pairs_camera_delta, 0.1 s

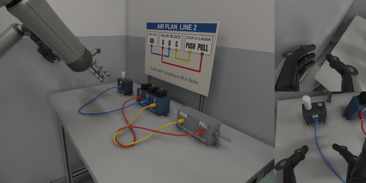R -218 -94 1098, 51 69 52, 49 26 -83, 59, tips 0 -39 145, 23 102 129, 0 38 147, -23 102 129. L -512 -207 1185, 23 52 82, 92 15 -36, 24, tips 0 22 145, 23 -20 147, 0 -20 147, -23 -20 147. Base. Camera 431, 2 -94 -34

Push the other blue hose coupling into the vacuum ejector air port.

done
